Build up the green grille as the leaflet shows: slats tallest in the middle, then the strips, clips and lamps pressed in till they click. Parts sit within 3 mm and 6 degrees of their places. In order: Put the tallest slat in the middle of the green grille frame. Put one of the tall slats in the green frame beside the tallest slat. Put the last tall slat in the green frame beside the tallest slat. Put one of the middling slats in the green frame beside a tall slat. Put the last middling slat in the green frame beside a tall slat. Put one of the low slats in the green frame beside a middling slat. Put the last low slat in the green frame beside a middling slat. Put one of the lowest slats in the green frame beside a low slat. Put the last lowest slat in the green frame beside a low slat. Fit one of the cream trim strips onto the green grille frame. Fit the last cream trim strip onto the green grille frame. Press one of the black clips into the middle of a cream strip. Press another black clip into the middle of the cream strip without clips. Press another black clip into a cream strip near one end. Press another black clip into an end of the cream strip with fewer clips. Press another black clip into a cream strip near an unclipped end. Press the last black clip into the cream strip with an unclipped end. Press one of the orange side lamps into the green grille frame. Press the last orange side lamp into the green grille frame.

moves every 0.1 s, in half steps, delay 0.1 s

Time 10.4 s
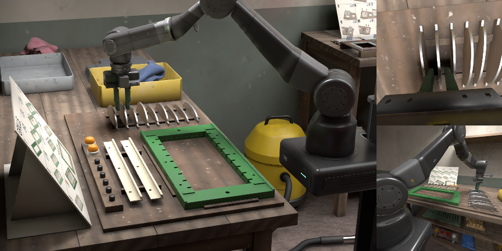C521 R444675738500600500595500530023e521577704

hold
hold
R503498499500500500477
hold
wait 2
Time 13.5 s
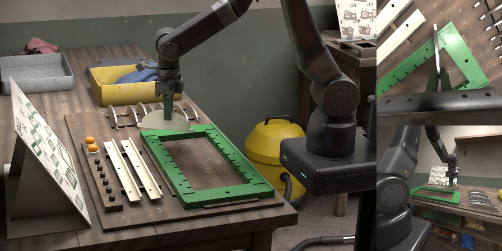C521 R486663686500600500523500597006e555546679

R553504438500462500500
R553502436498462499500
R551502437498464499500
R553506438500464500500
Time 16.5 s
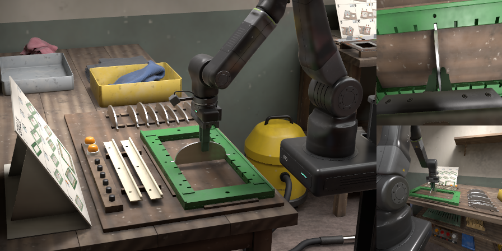C521 R510674656500600500471500596016e566542665

R502498501
R502488501
R502476501500500500510
R502464501
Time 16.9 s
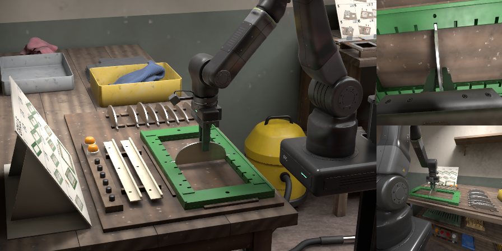C521 R510673656500600500471500596013e567542666

R498460504500502500500
R489464521500506500500
R478474541500514500500
R469484557500524500500
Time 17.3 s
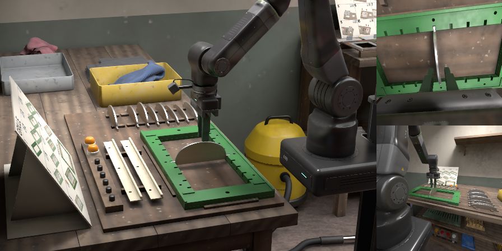C521 R509665658500600500473500596023e572539669

R464492565500532500500
R464498569500536500500
R461500571500538500500
R461502571502538501500
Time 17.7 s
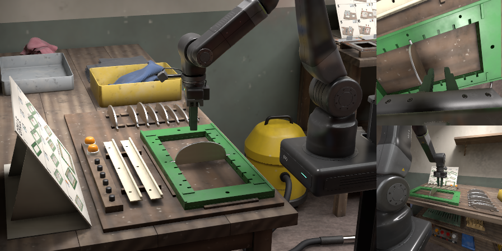C521 R501663672500600499495501600023e568540674

R461504571502536501500
R461504571502536501500
R461502571500538500500
R464502569500538500500
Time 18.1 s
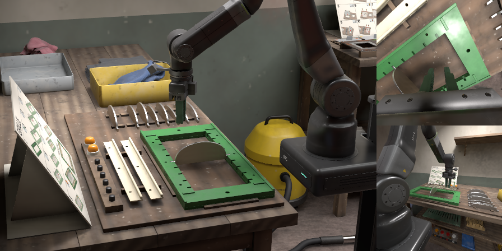C521 R492664688500600500524500597023e560543680

R464502569502536501500
R462502569502536501500
R464502569502536501500
R464502569502536501500
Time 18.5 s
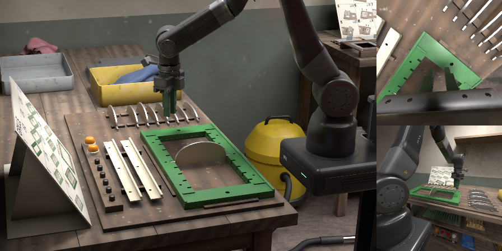C521 R483665703500600500551500586023e552547686

R462502569500538500500
R462502569500538500500
R464502569501536503500
R464502569501536503500
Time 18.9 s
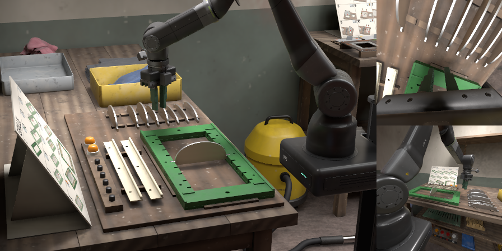C521 R474665719501600500573500568023e545552693

R462504569500536500500
R462506569500538500500
R466508566502536501500
R474508550502528501500
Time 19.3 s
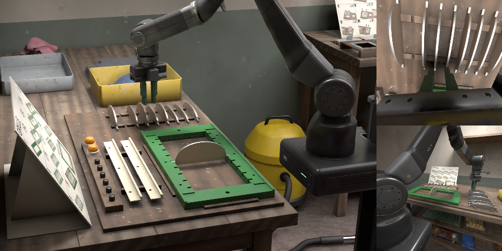C521 R466667735500600499590500544023e537559702

R482508532502520501500
R491504516
hold
hold
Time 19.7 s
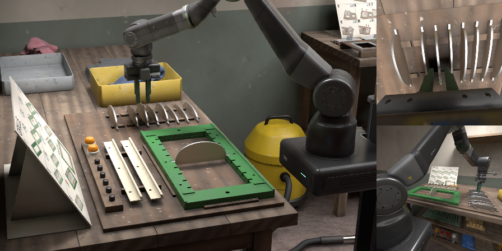C521 R461669743500600500596499529023e533564706

hold
R503498499
hold
R503498497
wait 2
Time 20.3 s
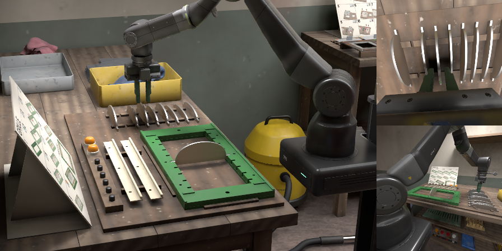C521 R461669743500600501596500530023e533564706

hold
R503512499
R501528498
R501538498
R503538497
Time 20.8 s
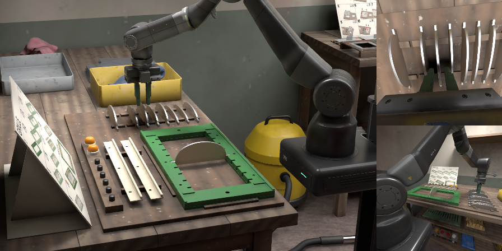C521 R461672743500600501596500530023e531565706

R503526497
R503510499
hold
hold
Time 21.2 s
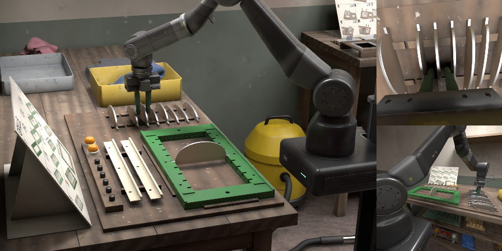C521 R461678743500600501595500530023e529568707

R501498498499500502477
hold
R503496499
hold
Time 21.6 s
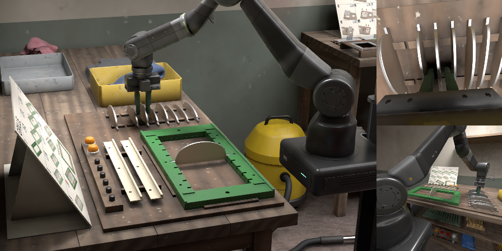C521 R461678743500600500595500530023e529568707

R503498499
hold
R503496499
R503486499
R503474499
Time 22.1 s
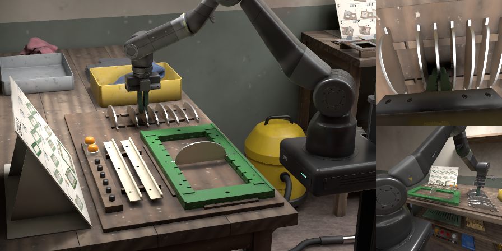C521 R461678743500600500595500530005e529568707

R503456499
R503444499
R504442495
R507446488501496498500
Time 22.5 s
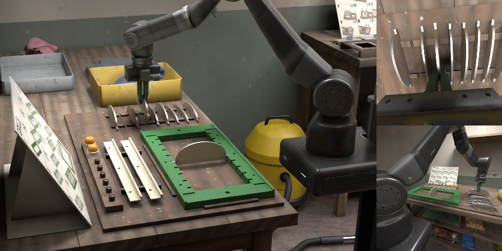C521 R461668743499600500596500530005e533564706

R519458465501486498500
R533470442500476500500
R542480427500468500500
R544488421500462500500
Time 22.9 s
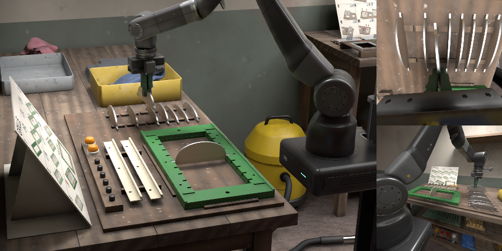C521 R466660734500600500591500542005e539557701

R545492419500462500500
R545494419498462499500
R545494419498462499500
R545496419500462500500
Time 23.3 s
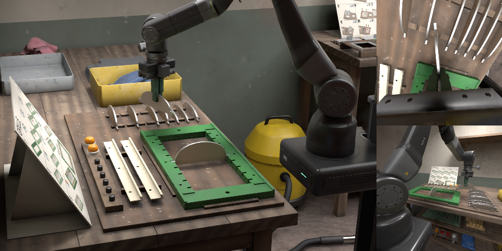C521 R476659716500600500574500567005e548550692

R546496417500464500500
R545496419500464500500
R547496420500462500500
R547496420498462499500
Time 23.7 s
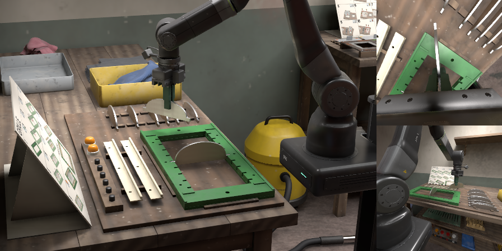C521 R485658698500600501552500586005e557544684

R545494419498462499500
R544494421500462500500
R544496421500462500500
R545496419498464499500
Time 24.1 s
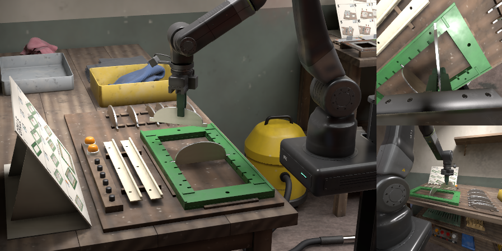C521 R495658680500600501524499597005e566541678

R545496419498464499500
R546498422500462500500
R544500421500462500500
R544502423498464499500
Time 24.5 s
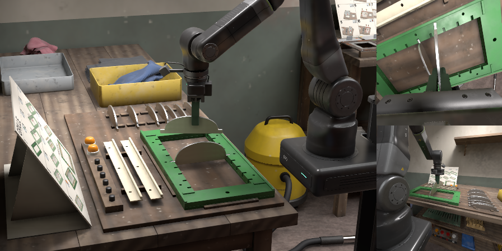C521 R505658662500600501495499600005e573538673

R541508428498466499500
R535518437498470499500
R521534461498482499500
R510548487
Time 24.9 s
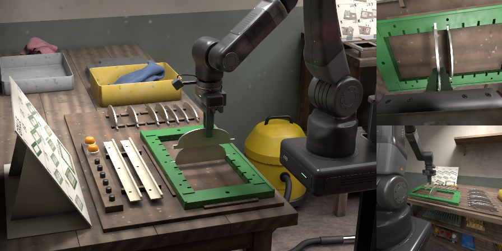C521 R513660648500600500473500596005e577538668

R503546499
R500536500
R502520501
R502506501
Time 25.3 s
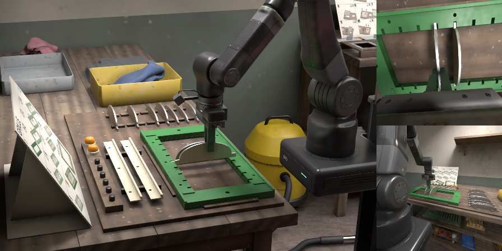C521 R514671646501600500471500596005e571541663

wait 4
R501498503
hold
R501498503
hold
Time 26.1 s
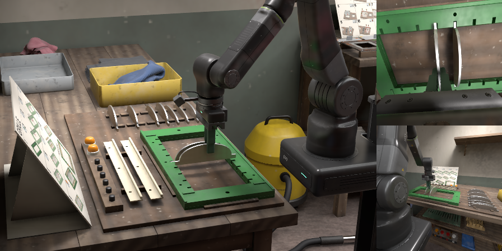C521 R514671646500600500471500596005e570541663

hold
R499506502
R499512502
R502516501
R502514501
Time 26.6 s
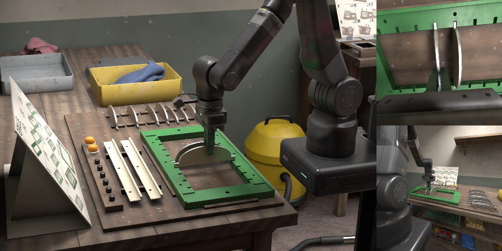C521 R513672646500600500471500596005e569542662

R502514501
R502512501
R502506501
hold
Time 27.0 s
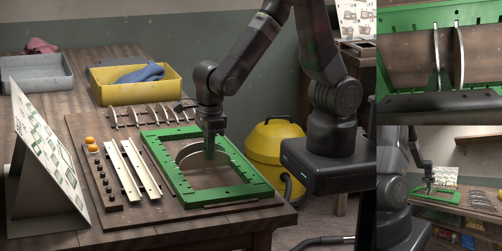C521 R513676646500600500471500596005e567543660

hold
R502500501500500500510
R502500501500500500507
hold
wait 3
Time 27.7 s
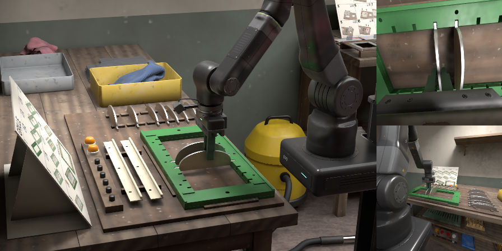C521 R513676646500600500471500596016e567543660

hold
R501488503
R501474503500500500511
R502462501
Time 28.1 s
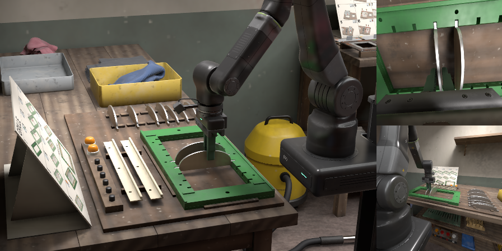C521 R513675646500600500471500596012e567543661

R498458504500502500500
R486462518500506500500
R470472535500512500500
R453482554500524500500
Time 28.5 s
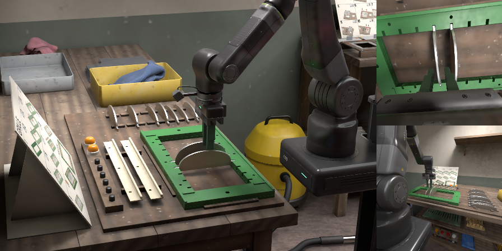C521 R512667648500600500473500596023e572540665

R442490569500534500500
R438496574500538500500
R438500576502538501500
R438502576502538501500
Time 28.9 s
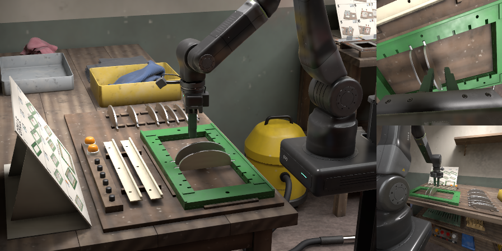C521 R502664660500600499492501600023e566541670

R438502574502538501500
R438500574502536501500
R440500575500536500500
R440502575499538502500
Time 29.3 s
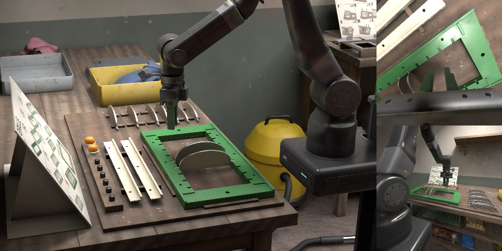C521 R487665676500600500521500598023e555546675

R438502574502538501500
R438500574502538501500
R439500572502538501500
R441500573502538501500
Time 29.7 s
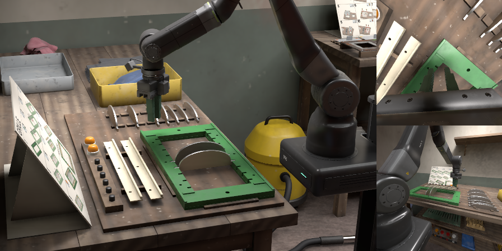C521 R473665693501600500548500587023e545552682

R439502572499538502500
R438502574499538502500
R438502574502536501500
R439502572502536501500
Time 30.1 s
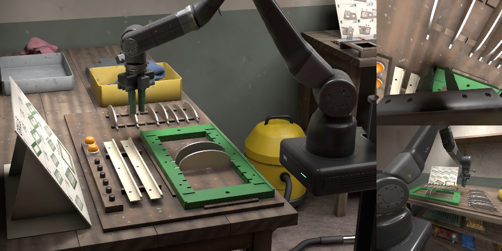C521 R457666712500600499575500566023e534560690

R440502570502538501500
R442502569502536501500
R447506564499532502500
R460508548499526502500
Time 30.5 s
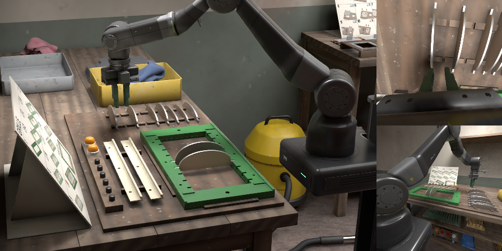C521 R443667728501600500590499543023e523572698

R476508531502518501500
R490504513502508501500
R498500504
hold
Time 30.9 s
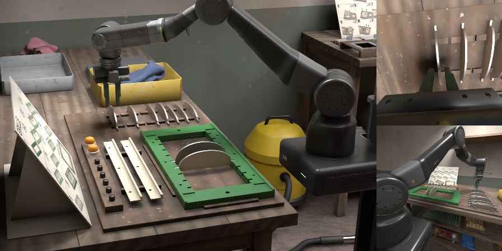C521 R437669736501600500596499529023e518581703

hold
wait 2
R503496497
R504496495
hold
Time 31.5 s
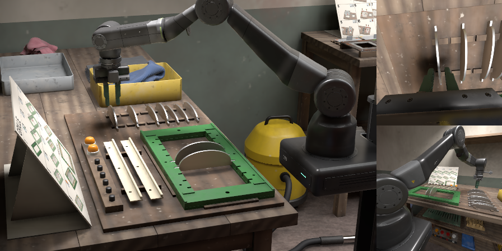C521 R437669736500600500596499530023e518580703

hold
hold
R501514498
R501530498499498502500
R501540498
